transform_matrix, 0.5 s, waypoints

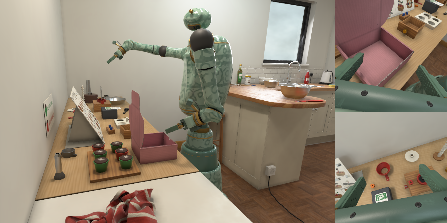R 701 -343 424, 74 20 -64, 26 -97 1, 110. L 188 437 138, 75 -44 -50, -52 -85 -4, 110. Base. Camera 223 1409 448, 0 -97 -23, -100 -1 3
right matrix: 0.621 0.261 0.739 0.701 0.172 -0.965 0.196 -0.343 0.765 0.005 -0.644 0.424; gripper: 0.110
left matrix: 0.406 -0.520 0.752 0.188 -0.287 -0.853 -0.435 0.437 0.868 -0.039 -0.495 0.138; gripper: 0.110
base: 0.000 0.000 0.000

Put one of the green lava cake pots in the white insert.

right matrix: 0.620 0.261 0.739 0.701 0.173 -0.965 0.196 -0.342 0.765 0.006 -0.644 0.424
left matrix: 0.405 -0.520 0.752 0.187 -0.286 -0.853 -0.436 0.438 0.869 -0.039 -0.494 0.138
base: -0.018 0.030 0.015
